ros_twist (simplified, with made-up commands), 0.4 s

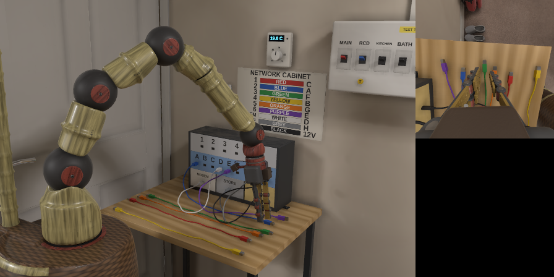R 527 -362 66, 0 -17 -99, -100 -2 0, 23. Camera -710 -880 678, 83 49 -25, 51 -86 1

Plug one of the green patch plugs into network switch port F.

twist: {linear: {x: -0.002, y: 0.000, z: -0.019}, angular: {x: 0.00, y: 0.00, z: -0.02}}
gripper: {position: 0.023}
